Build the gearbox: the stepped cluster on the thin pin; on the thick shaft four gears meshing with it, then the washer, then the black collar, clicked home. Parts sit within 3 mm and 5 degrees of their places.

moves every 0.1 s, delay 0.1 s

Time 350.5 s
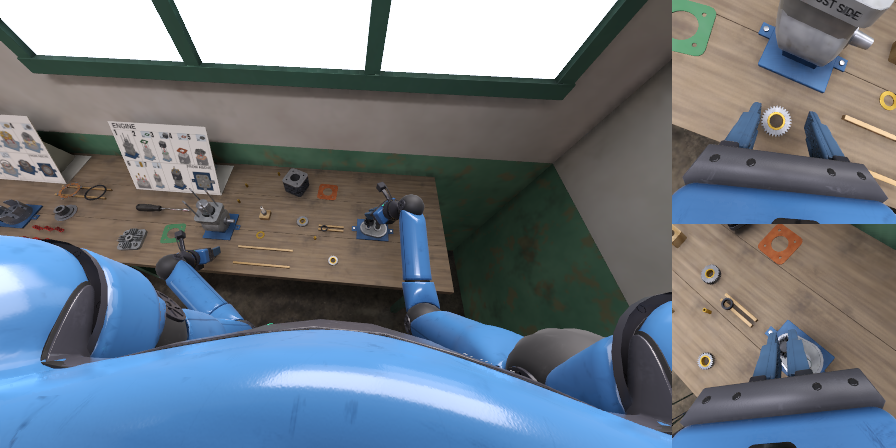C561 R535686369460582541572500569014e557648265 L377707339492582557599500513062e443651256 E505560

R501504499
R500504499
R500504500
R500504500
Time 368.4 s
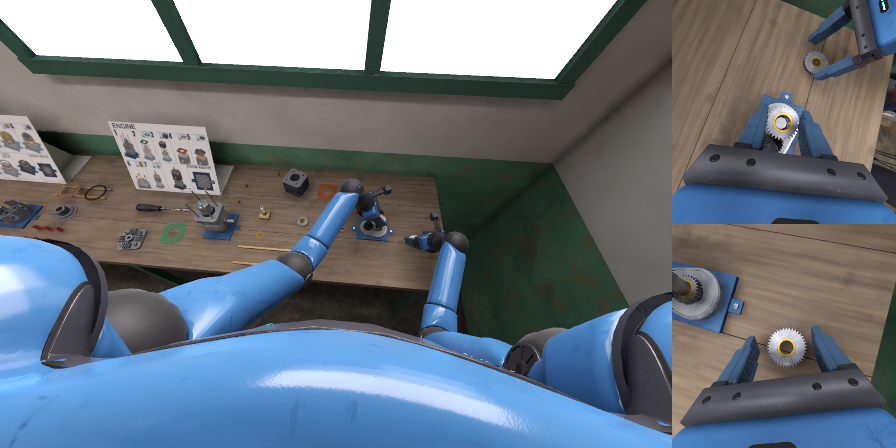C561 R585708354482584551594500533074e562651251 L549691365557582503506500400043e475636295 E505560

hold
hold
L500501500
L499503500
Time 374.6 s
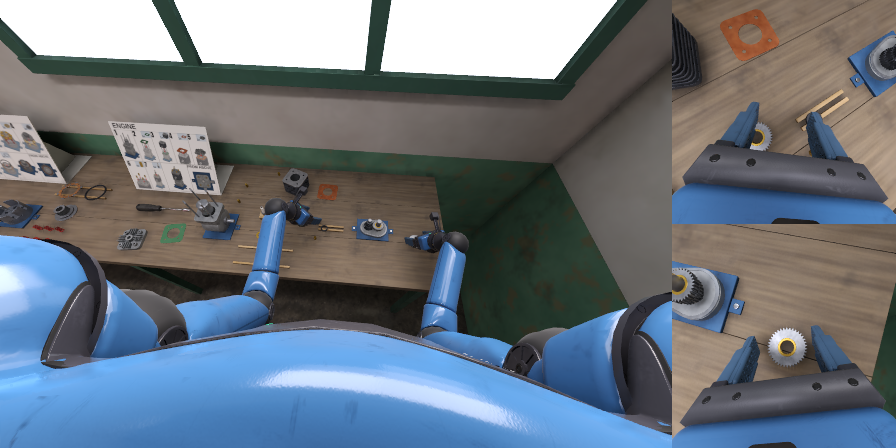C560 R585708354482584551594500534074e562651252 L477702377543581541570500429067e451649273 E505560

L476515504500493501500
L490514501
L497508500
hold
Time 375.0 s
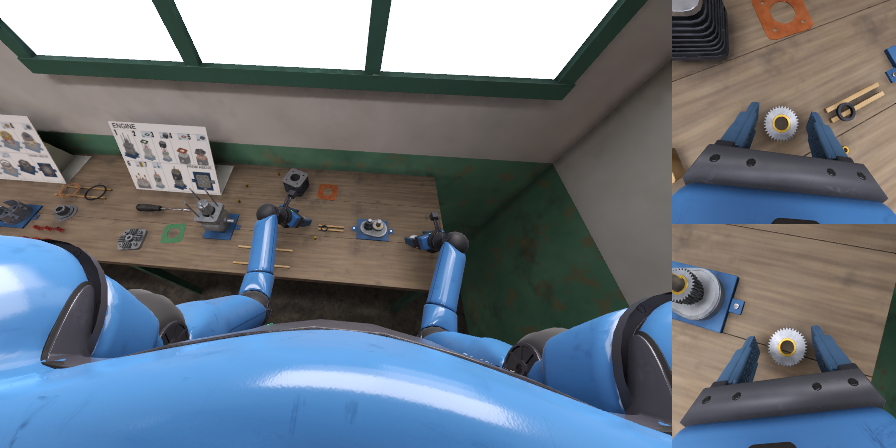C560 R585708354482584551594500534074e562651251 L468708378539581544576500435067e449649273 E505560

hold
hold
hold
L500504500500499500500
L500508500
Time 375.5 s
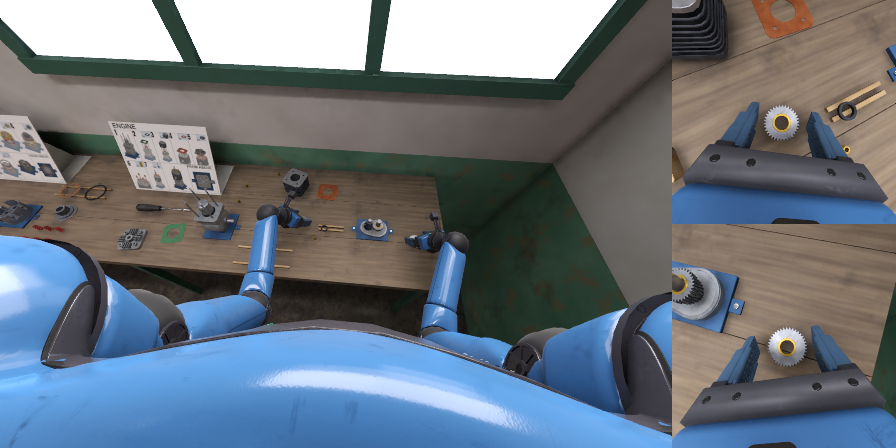C560 R585708354482584551594500534074e562651252 L467708379538581545576500435067e449649273 E505560

L500509500
L500507500
hold
hold
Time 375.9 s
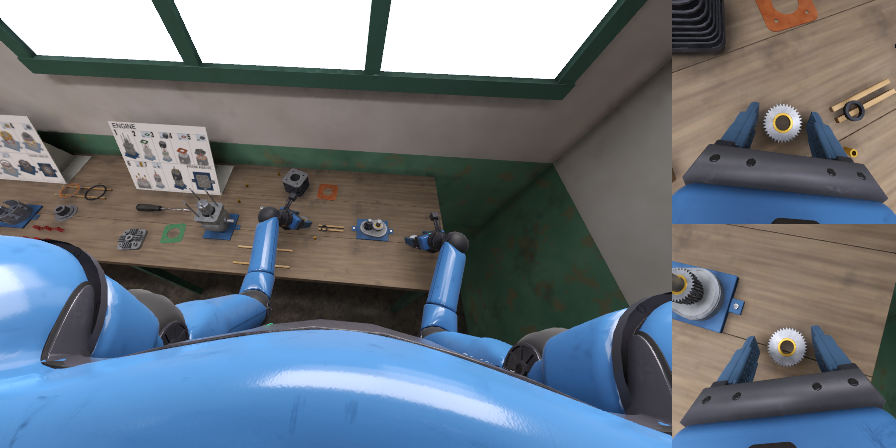C560 R585708354482584551594500534074e562651252 L467712379538581545576500435067e449649274 E505560

L500500499500500500460
L500500499500500500460
L500500500500500500460
L500500500500500500460
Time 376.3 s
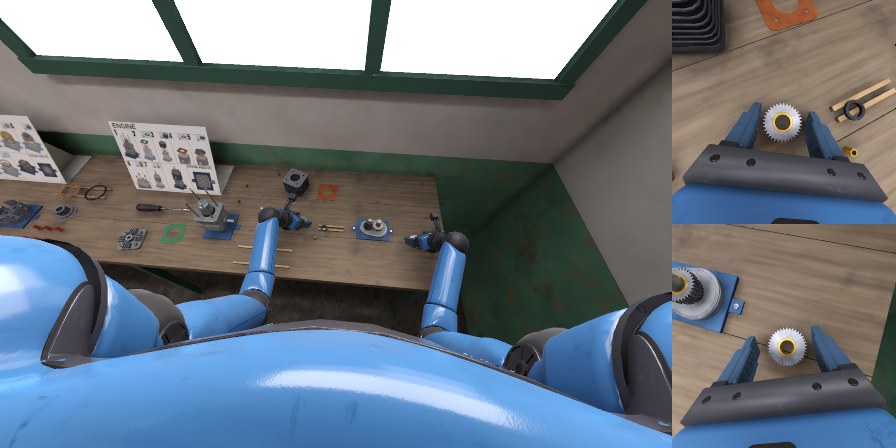C560 R585708354482584551594500534074e562651252 L467712378538581545576500435049e449649274 E505560

L500500500500500500460
L500500500500500500490
L500500500500500500490
L500500500500500500490
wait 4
L503490499500501500500
L509481499500502500500
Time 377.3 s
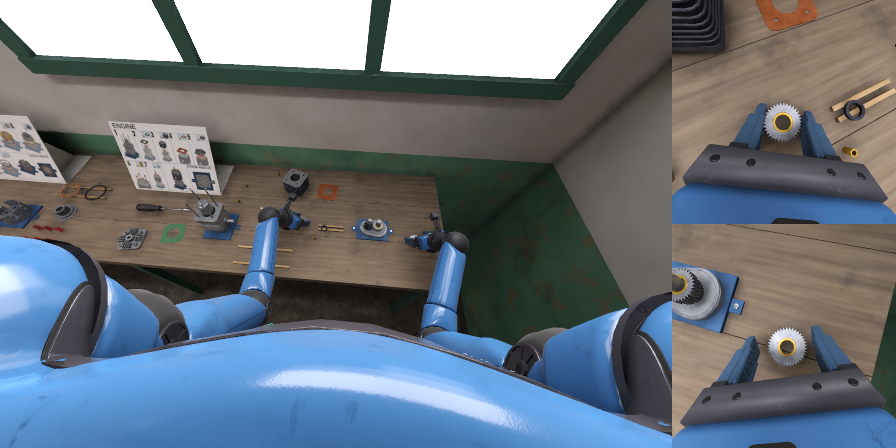C560 R585708354482584551594500534074e562651252 L467712379538581545576500435049e449649274 E505560

L524476497500505500500
L538474495501508500500
L547476493501509500500
L551479493500510499500
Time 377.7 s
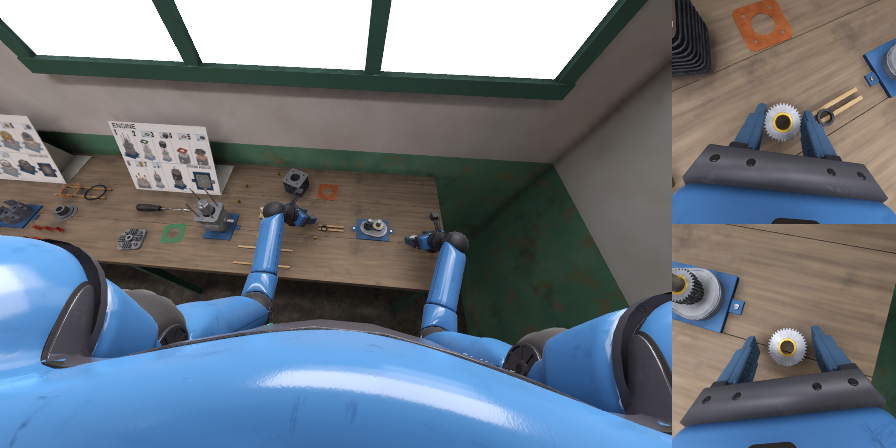C561 R585708354482584551594500534074e562651251 L478702377541581542571500430049e451649272 E505560

L552481493500510499500
L552482493500510500500
L552483492500511500500
L553483492500511499500
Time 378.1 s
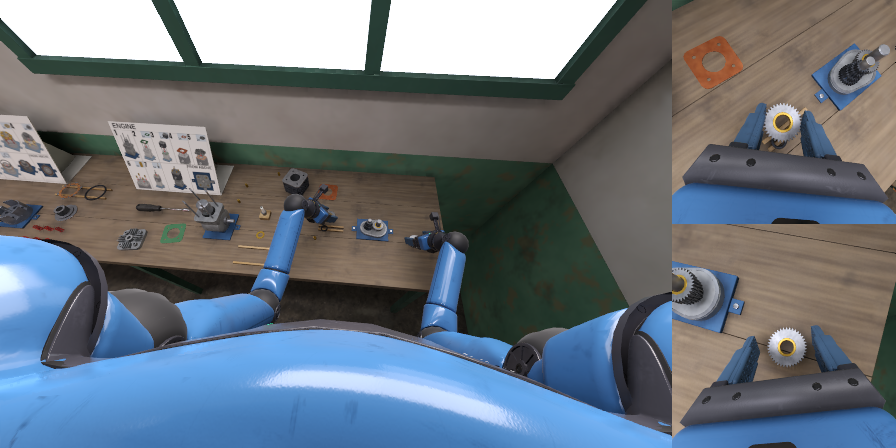C560 R585708354482584551594500533074e562651251 L501694374547581535560501420049e455648275 E505560

L552483492499511499500
L552484492500511500500
L553486492500511500500
L553490492500510500500
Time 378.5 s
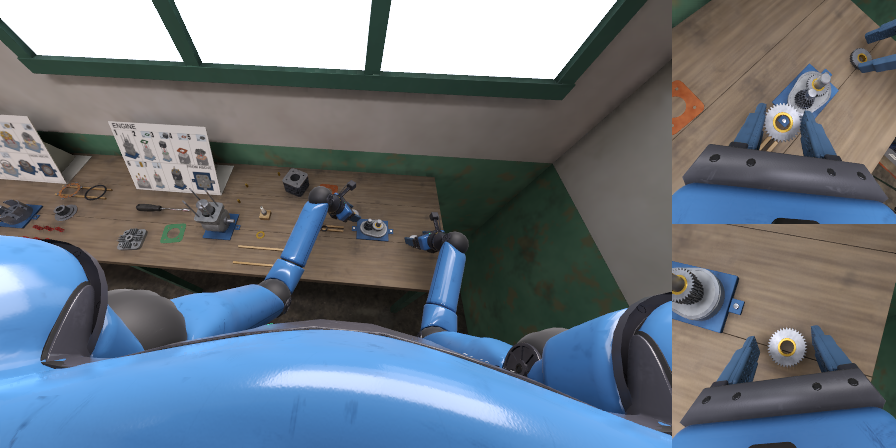C560 R585708354482584551594500533074e562651252 L524687370552581527545500411049e462646281 E505560

L550498493500510499500
L543507493500509499500
L526513495500505500500
L510515498500502500500
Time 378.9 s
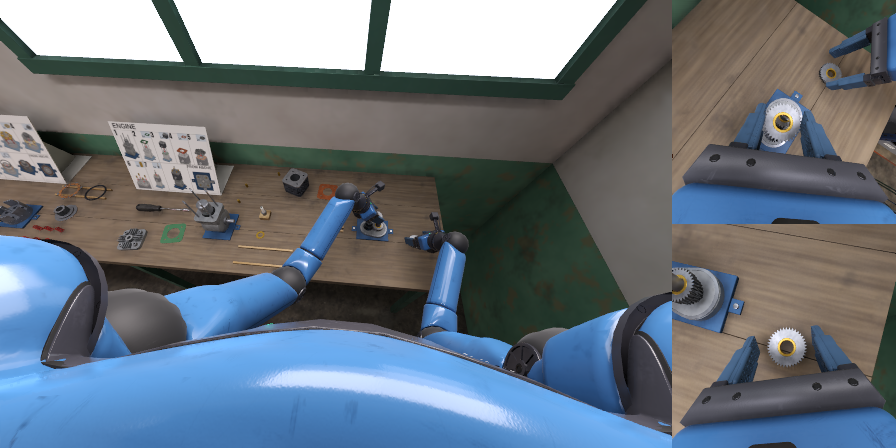C560 R585708354482584551594500533074e562651251 L546686367556581518531500405049e472641287 E505560

L501509500
hold
hold
hold
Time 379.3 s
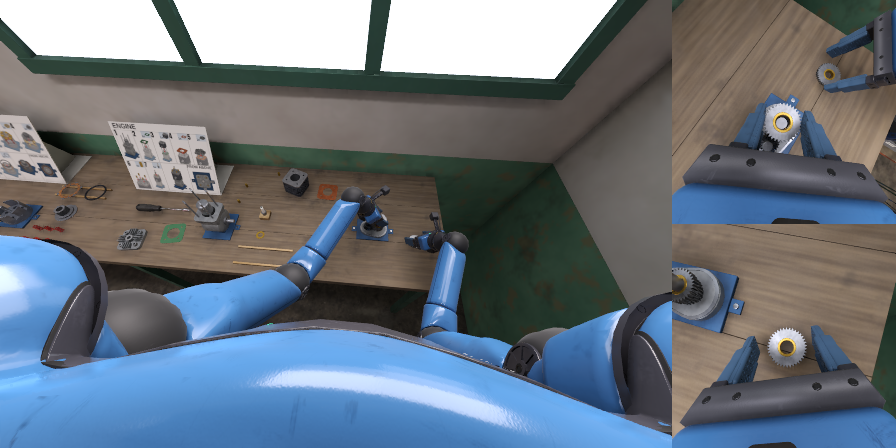C561 R585708354482584551594500534074e562651251 L549691366556581517530500405049e474640288 E505560

L500500500
hold
hold
hold
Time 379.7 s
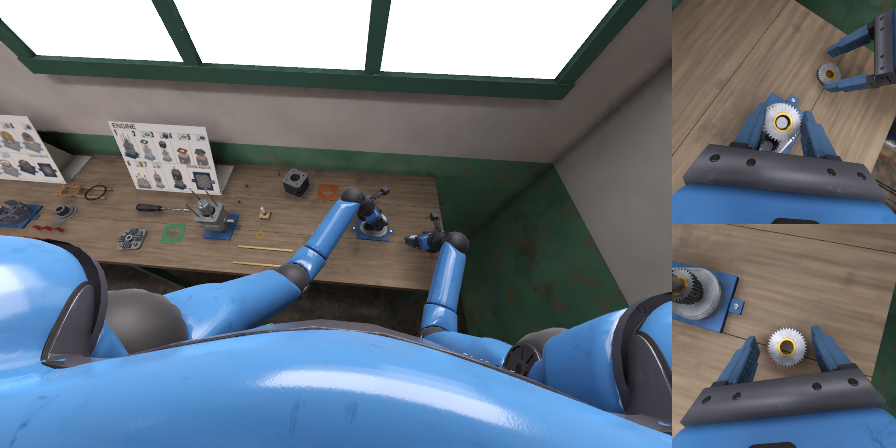C561 R585708354482584551594500534074e562651251 L549691366556581517530500405049e473640288 E505560

L500501499
L500503499
L500504500
L500504500
L500505500
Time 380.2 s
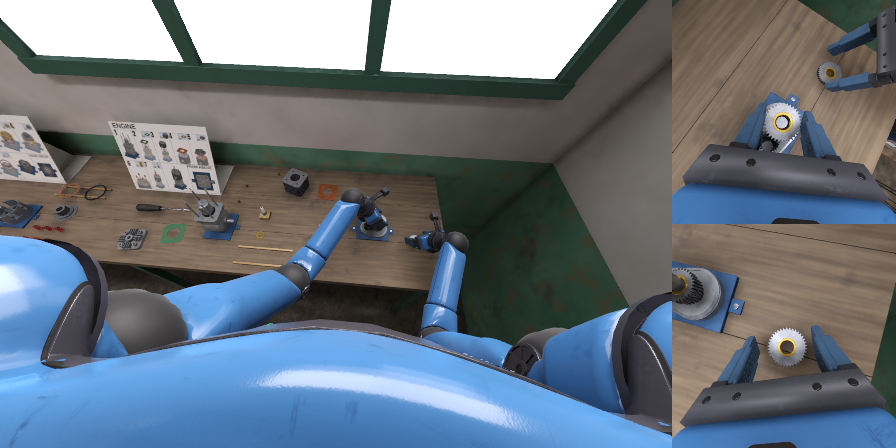C560 R585708354482584551594500534074e562651252 L549692366556581517530500405049e474640288 E505560

L500505500
L500506500
L500504500
L500505500
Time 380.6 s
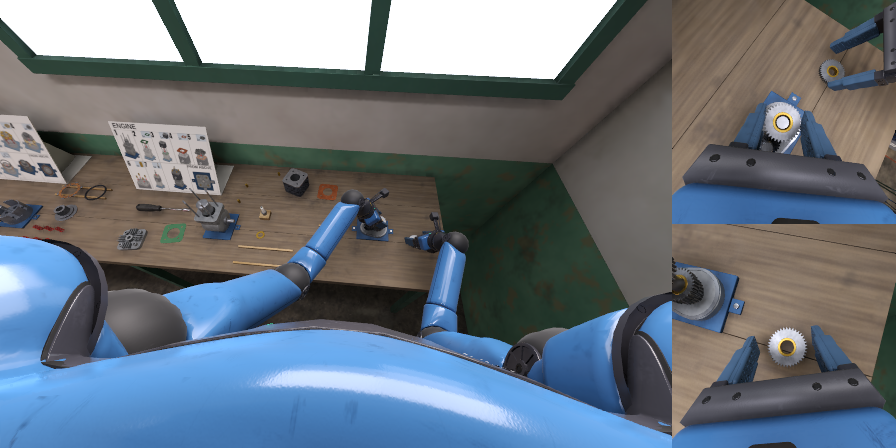C560 R585708354482584551594500534074e562651252 L549694366556581517530500405049e474640289 E505560

L500505500
L500504500
L500504500
L500504500
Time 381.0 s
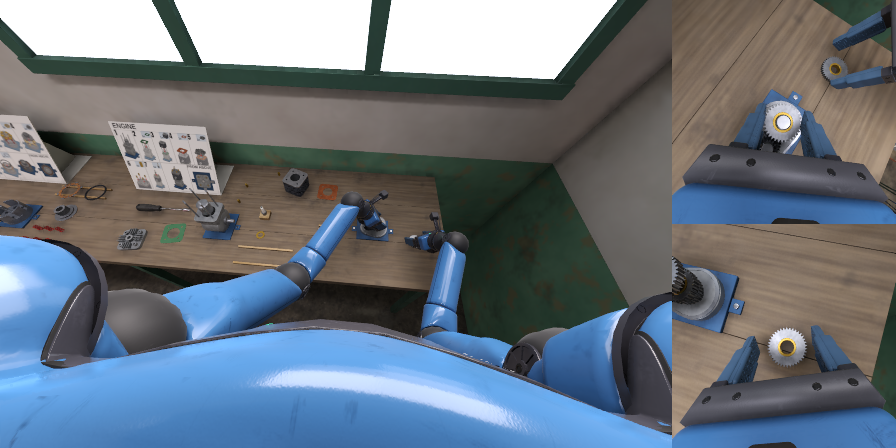C560 R585708354482584551594500534074e562651252 L549697366556581517530500405049e474640289 E505560

L500504500
L500504499
L500505499
L500504500
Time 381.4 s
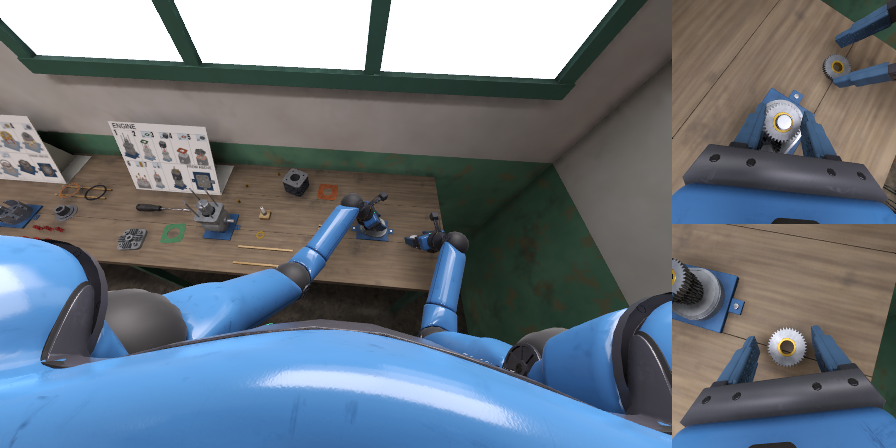C560 R585708354482584551594500534074e562651252 L549699366556581517530500405049e474640289 E505560

hold
hold
L500500500500500500511
hold
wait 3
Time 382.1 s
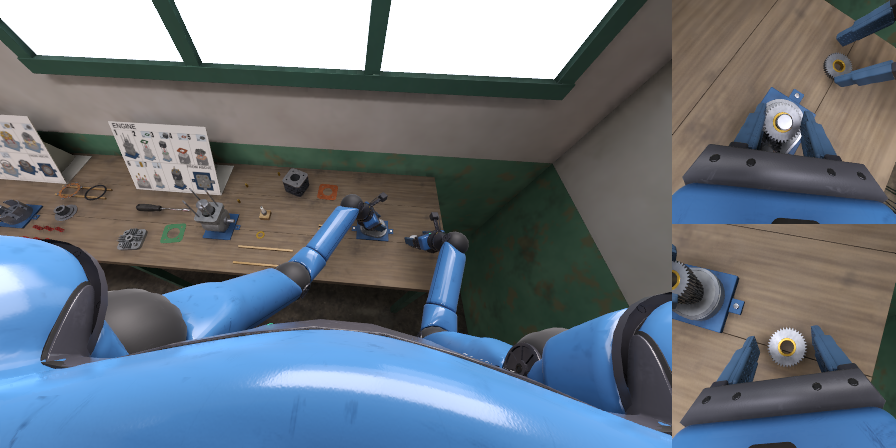C560 R585708354482584551594500534074e562651252 L549700366556581517530500405049e474639289 E505560

hold
hold
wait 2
L500500499
hold
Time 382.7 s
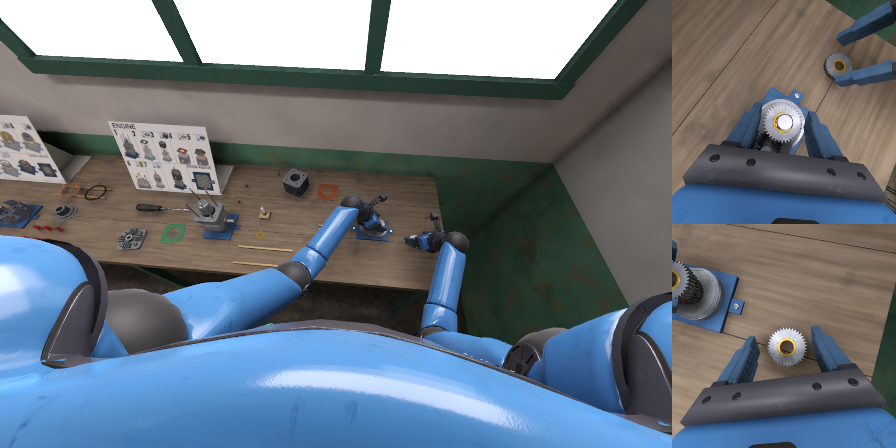C560 R585708354482584551594500534074e562651252 L549700366556581517530500405060e474639289 E505560

hold
hold
R500504500 L500490500
R501508499 L498480500
R501508499 L486475500500497500500
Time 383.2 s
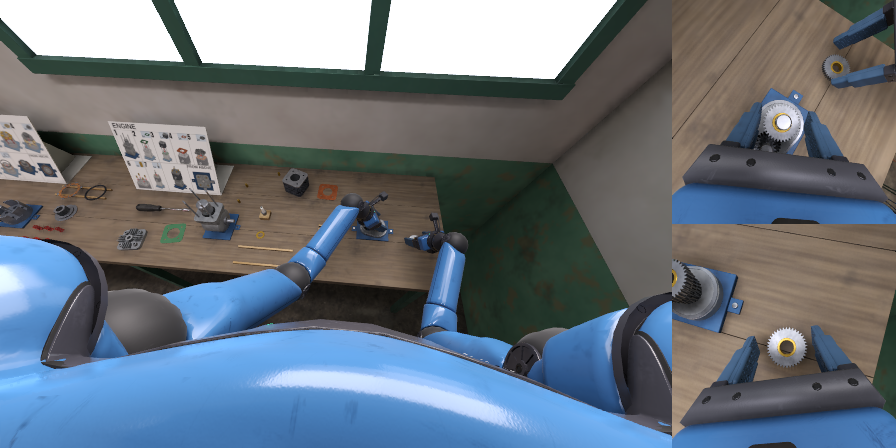C560 R585710354482584551594500534074e562651252 L549697366556581517530500405060e474640289 E505560

R501506500500500500460 L472475499500494500493
R500503500500500500460 L459484498500492501500
R499501499500500500460 L450496499500490501500
R499500499 L446503499500489500500
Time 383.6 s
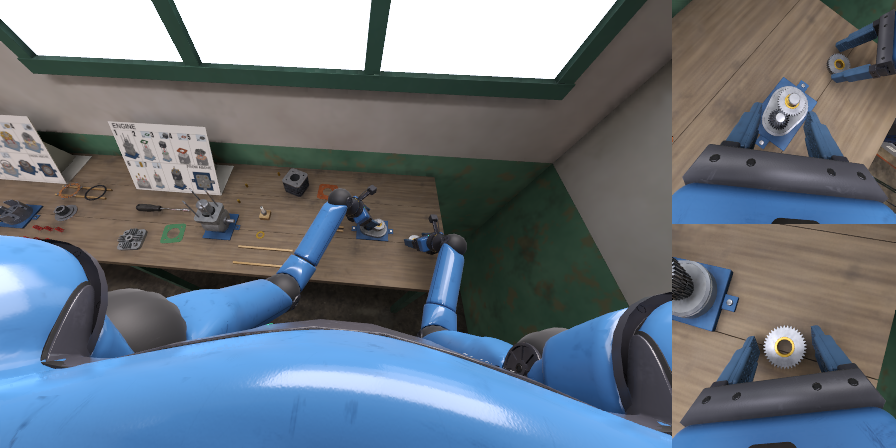C560 R585712354482584551594500534074e562651252 L535689366554581523539500408060e467644283 E505560

R500500500500500500460 L445506499499488500500
R500499500500500500460 L446507499499488501500
R500499500500500500490 L447508499500489501500
R500500500500500500490 L447509498500489501500
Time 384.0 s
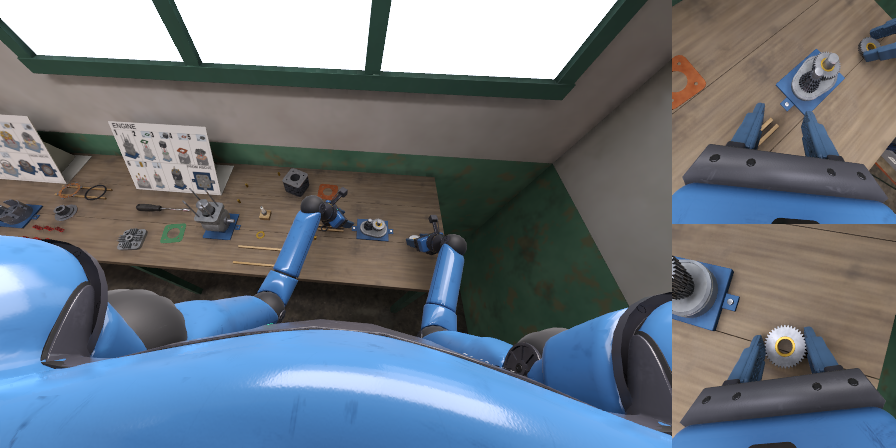C560 R585712354482584551594500534055e562651252 L511691366549582532555500416053e458649273 E505560

R500499500500500500490 L448508498499489501500
L454507499499491501500
L463505499500492501500
L474504499500494501500
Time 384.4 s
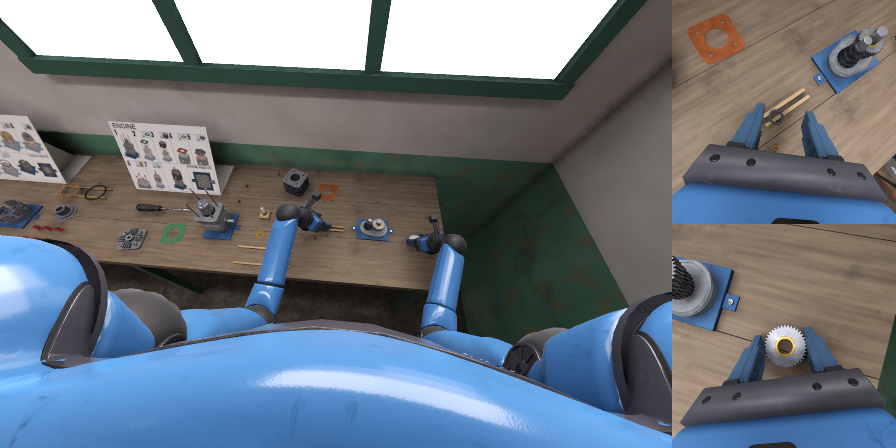C560 R585712354482584551594500534055e562651252 L489694365543582538567500425053e452651265 E505560

L484502500500497501500
L492501500
L498501499500499500500
hold
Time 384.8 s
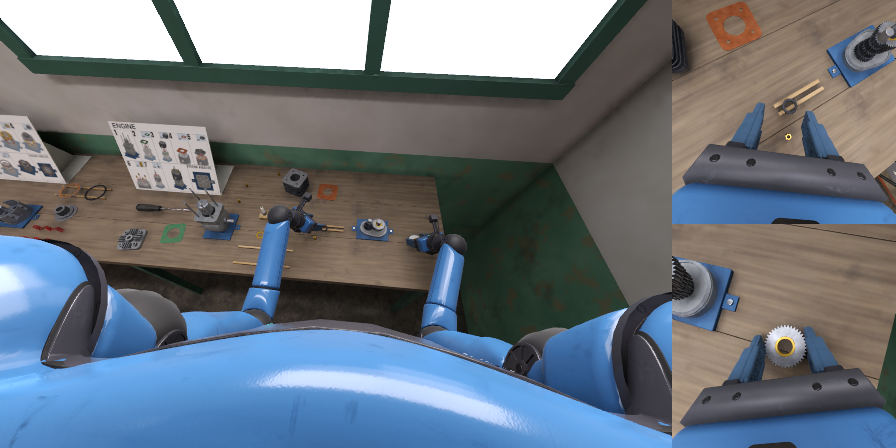C560 R585712354482584551594500534055e562651252 L483695365540582540570500428053e451651262 E505560

hold
hold
hold
L500499500
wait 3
R498490500 L492501500500499500500
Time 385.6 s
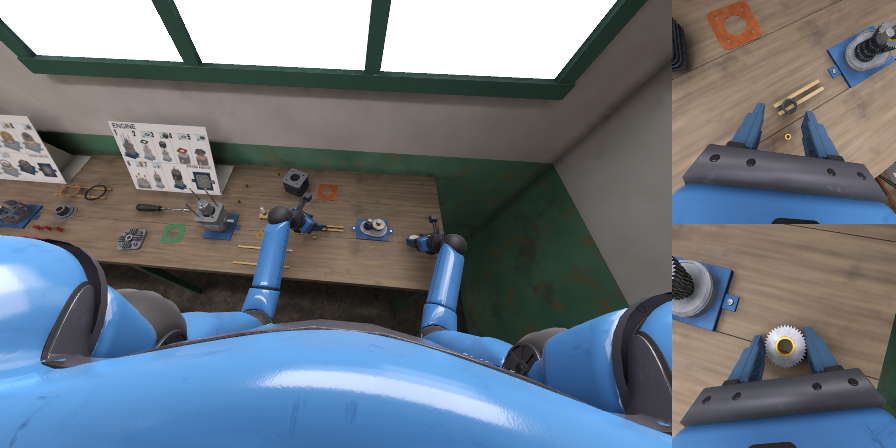C560 R585712354482584551594500534055e562651252 L483695365540582540570500429053e451651262 E505560

R495481501500498500500 L482502500500497500500
R485474504500493500500 L471504499500494500500
R474469508500489500500 L463505498500492500500
R467469511500485500500 L458506498499491501500
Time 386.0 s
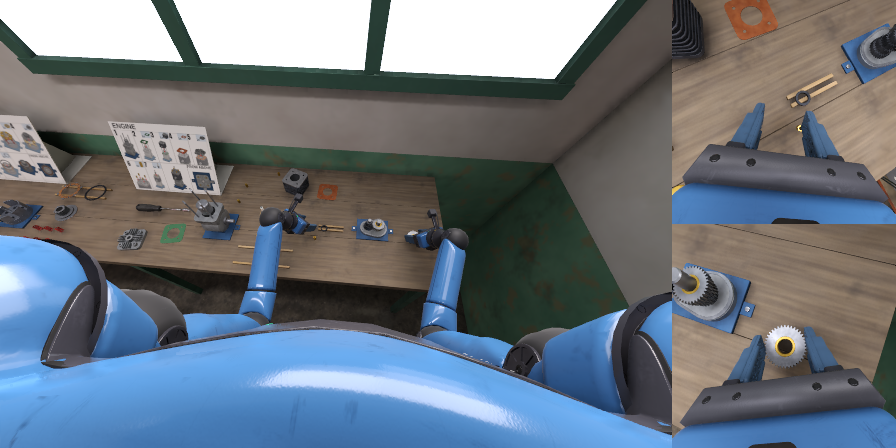C560 R580703355478584550592500540055e562651252 L473697365538582542575500434053e450651260 E505560

R463471512500483500500 L455507498499491501500
R462473513500483500500 L455507499500491501500
R462475512500483501500 L456507499500491501500
R463479512500483501500 L456507498499490500500
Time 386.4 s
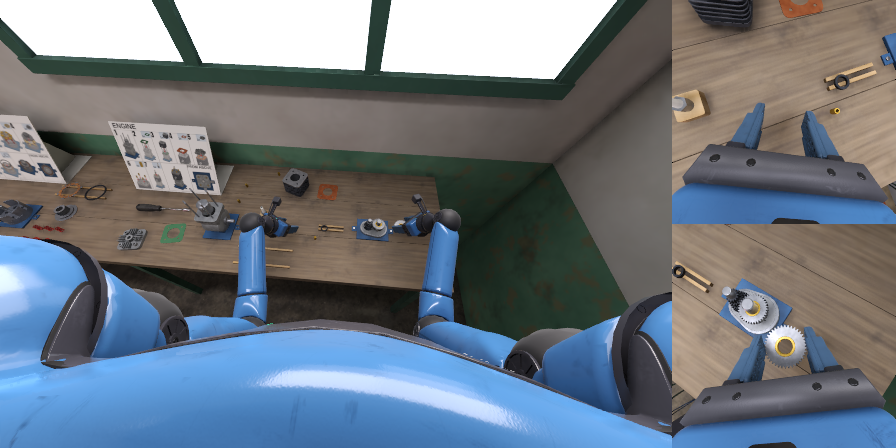C560 R564691361467584543579500562055e562650258 L454700364531583547583500445053e449651258 E505560

R463483512500483500500 L456507498499490500500
R465493510500484500500 L456508498500491501500
R470503509500486501500 L458510499500492501500
R482510505500491501500 L463511499500492501500
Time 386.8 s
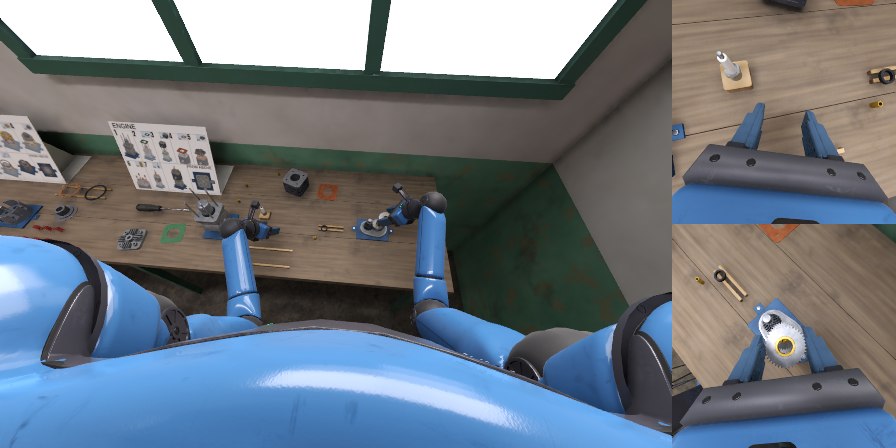C560 R548686365457584533561500579055e561648267 L434704363524583550590500457053e447651259 E505560

R494512502 L470512498499493501500
R499508500 L481512498499496501500
L491511499500498501500
L497507500
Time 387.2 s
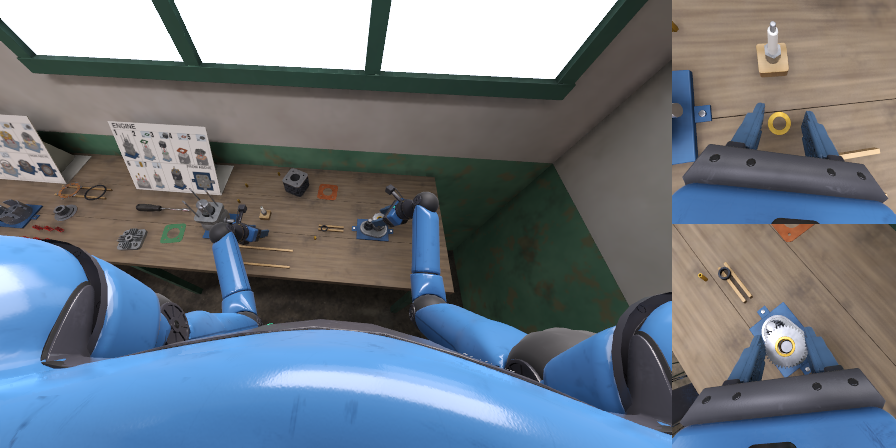C561 R545690367455584530556500583055e561647270 L423709363520584551593500464053e445651261 E505560

hold
hold
R500500500
R501502499
R501503499 L500499499
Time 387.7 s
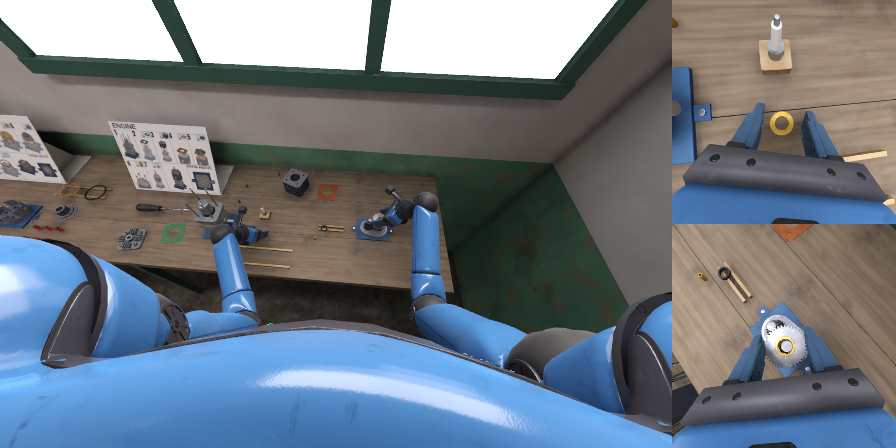C561 R545690367455584530556500583055e561647270 L422710363519584551594500465053e445651261 E505560

R500504499
R500504500
R500504500
R500503500
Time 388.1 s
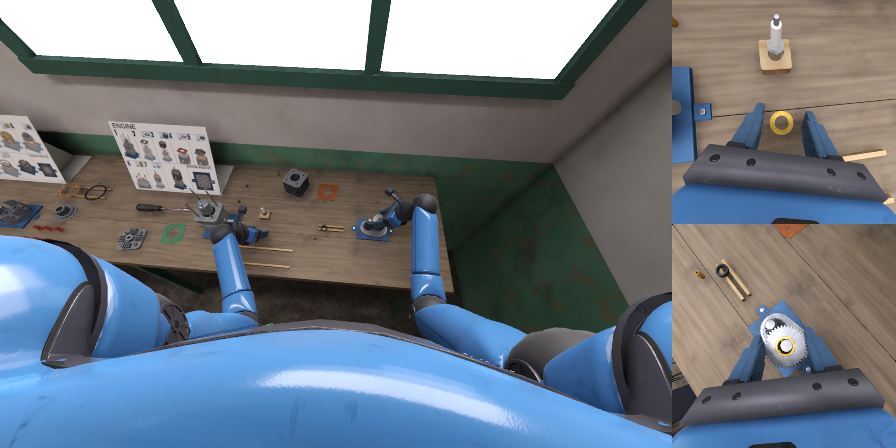C560 R545692367455584530557500582055e561647269 L422710363519584551594500465053e445651261 E505560

R500504499
R500504499
R500504499
R500504499
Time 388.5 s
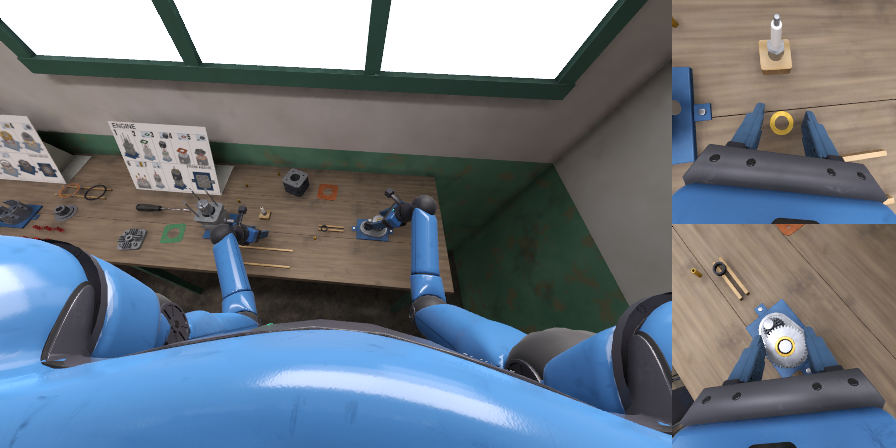C561 R545694367455584531557500582055e561647269 L422710363519584551594500465053e445651261 E505560

R500504499
R500504499
R500504499
R500504499
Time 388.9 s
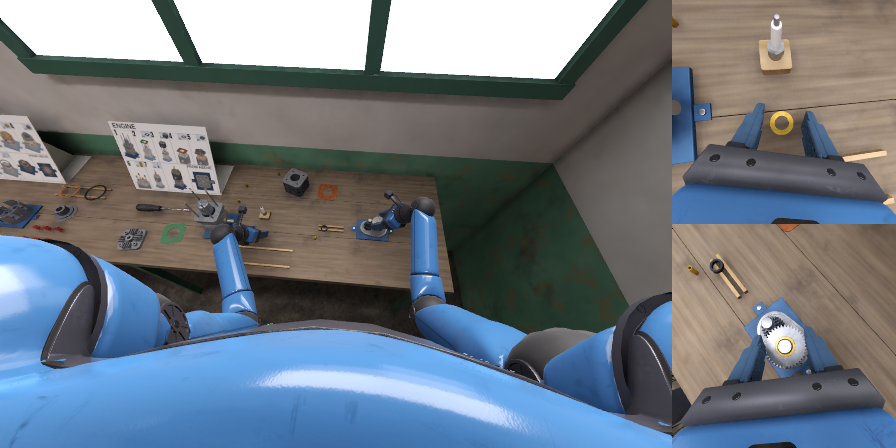C561 R545697367455584531557500582055e561647269 L422710363519584551594500465053e445651261 E505560

hold
hold
R500500499500499500511
hold
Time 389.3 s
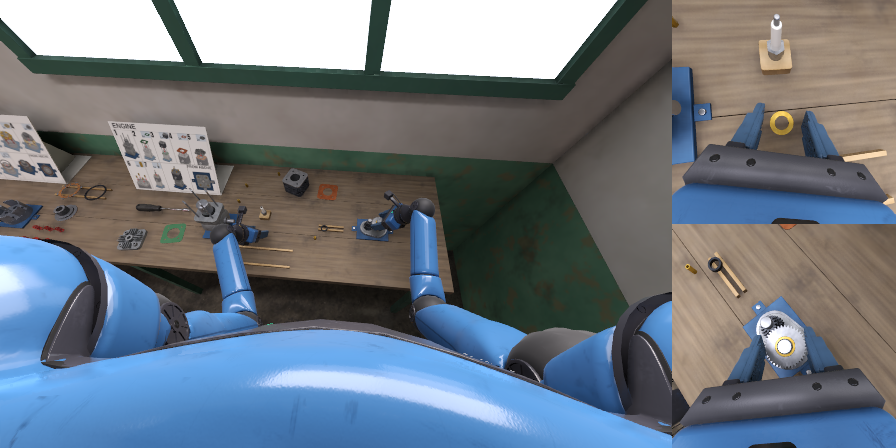C561 R545698367455584531556500583055e561647269 L422710363519584551594500465053e445651261 E505560

R500500499500500500500
hold
hold
hold
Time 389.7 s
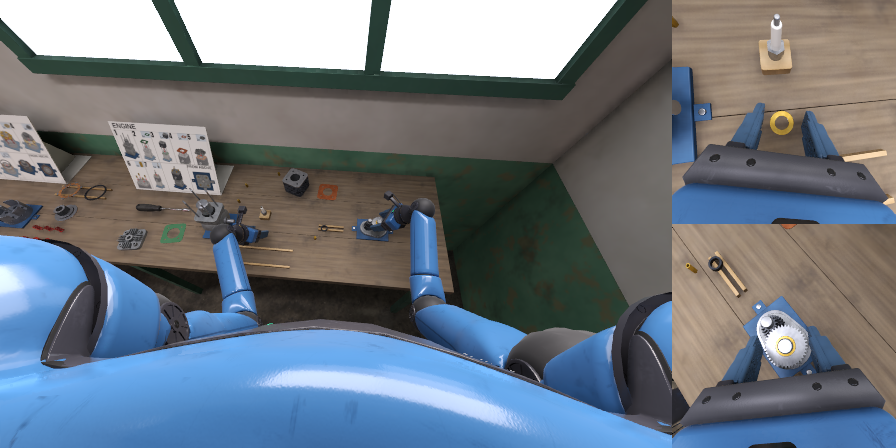C561 R545698366455584531556500583066e561647269 L422710363519584551594500465053e445651261 E505560

hold
hold
R500490500 L500505500
R502480498500501500500 L500509500500500500460
R513477489500504500500 L500506500500500500460
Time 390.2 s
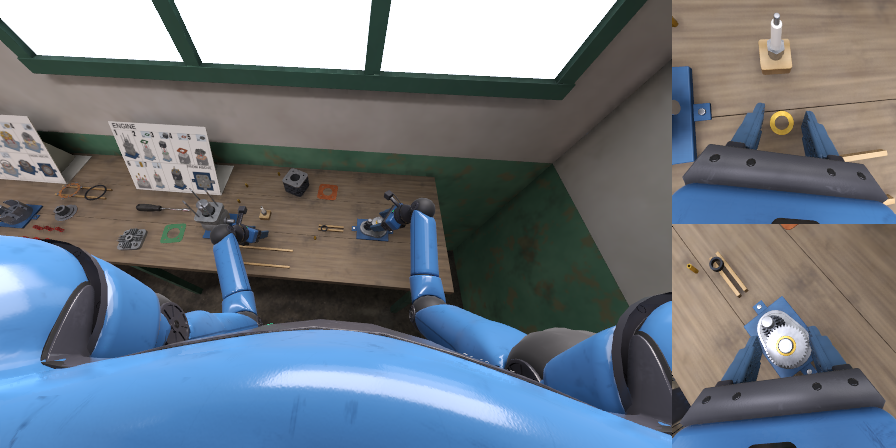C560 R545696367455584531556500583066e561647269 L422711363519584551594500465053e445651261 E505560

R525478478500507501500 L500501500500500500460
R533483471501510501500
R537491467501511501500 L500501499500500500461
R538496465500512501500
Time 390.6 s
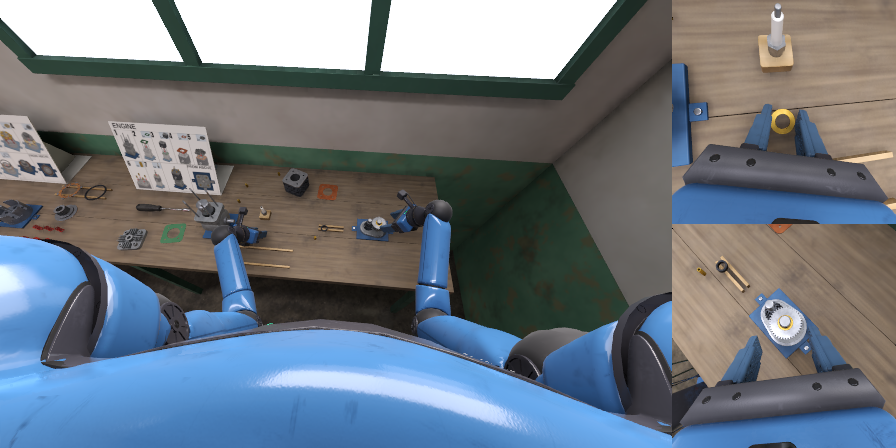C560 R555687358458583536564500577066e562650260 L422713363519584551594500465034e444651262 E505560

R538498466500512501500
R537499468501511500500
R534500470501510500500
R525501478500508500500
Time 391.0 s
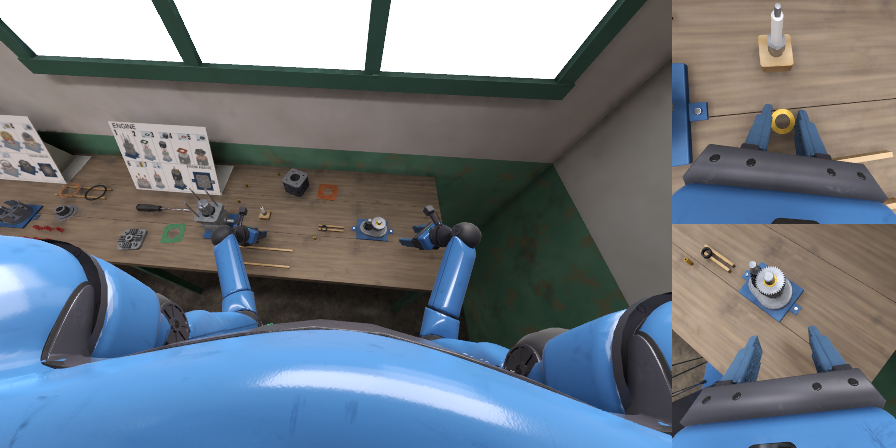C560 R572685343464582544577500564066e559652246 L422713363519584551594500465033e444651262 E505560

R515501486500505500500
R508500494
hold
R500501500
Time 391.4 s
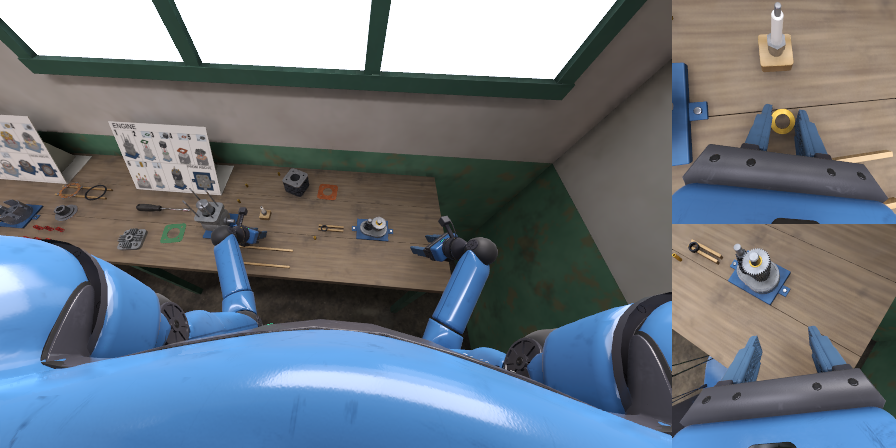C560 R579685336467582547582500557066e557652241 L422713363519584551594500465033e444651262 E505560

hold
hold
hold
L503492501
